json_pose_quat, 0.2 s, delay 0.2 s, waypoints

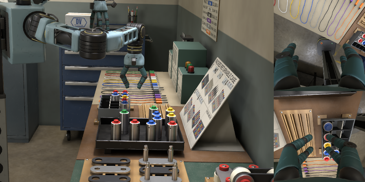R 425 -310 159, 0 1 -100, -89 45 1, 32, tips 18 -24 131, 19 24 131, -19 25 131, -19 -25 131. L 464 173 337, 0 0 -100, 0 -100 0, 112, tips 19 66 131, 19 -66 131, -19 -66 131, -19 66 131. Base. Camera -364 -1911 603, 43 86 -26, 90 -44 3
{"right": {"position": [0.425, -0.310, 0.159], "rotation": [0.003, -0.524, 0.852, 0.006], "gripper": 0.032, "thumb": [0.018, -0.024, 0.131], "index": [0.019, 0.024, 0.131], "middle": [-0.019, 0.025, 0.131], "ring": [-0.019, -0.025, 0.131]}, "left": {"position": [0.464, 0.173, 0.337], "rotation": [0.000, 1.000, 0.000, -0.001], "gripper": 0.112, "thumb": [0.019, 0.066, 0.131], "index": [0.019, -0.066, 0.131], "middle": [-0.019, -0.066, 0.131], "ring": [-0.019, 0.066, 0.131]}, "base": [0.000, 0.000, 0.000]}

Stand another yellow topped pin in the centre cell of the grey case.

{"right": {"position": [0.451, -0.441, 0.149], "rotation": [0.000, -0.535, 0.845, -0.001], "middle": [-0.019, 0.024, 0.131], "ring": [-0.019, -0.024, 0.131]}, "left": {"position": [0.464, 0.174, 0.337]}}
